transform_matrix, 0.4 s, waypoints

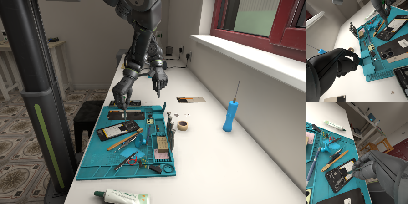R 248 -254 850, -1 -3 -100, -78 -63 3, 2, tips 12 32 105, 20 47 106, 5 46 106, -8 34 52, -18 34 47. L 421 -119 842, -6 0 -100, -13 99 1, 0, tips 28 -65 79, 24 -89 104, 5 -33 54, -8 -32 49, -18 -31 46. Base. Camera 189 -866 1180, 25 86 -45, 96 -26 2
right matrix: 0.628 -0.778 -0.010 0.248 -0.778 -0.628 -0.029 -0.254 0.016 0.026 -1.000 0.850; gripper: 0.002; thumb: 0.012 0.032 0.105; index: 0.020 0.047 0.106; middle: 0.005 0.046 0.106; ring: -0.008 0.034 0.052; little: -0.018 0.034 0.047
left matrix: -0.990 -0.126 -0.057 0.421 -0.126 0.992 0.003 -0.119 0.056 0.010 -0.998 0.842; gripper: 0.000; thumb: 0.028 -0.065 0.079; index: 0.024 -0.089 0.104; middle: 0.005 -0.033 0.054; ring: -0.008 -0.032 0.049; little: -0.018 -0.031 0.046
base: 0.000 0.000 0.000

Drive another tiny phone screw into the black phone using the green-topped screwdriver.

right matrix: 0.628 -0.778 -0.010 0.248 -0.778 -0.628 -0.029 -0.253 0.016 0.026 -1.000 0.849; gripper: 0.000; thumb: 0.012 0.036 0.104; index: 0.020 0.044 0.105; middle: 0.005 0.044 0.105
left matrix: -0.990 -0.126 -0.057 0.421 -0.126 0.992 0.002 -0.119 0.056 0.009 -0.998 0.842; index: 0.024 -0.092 0.102
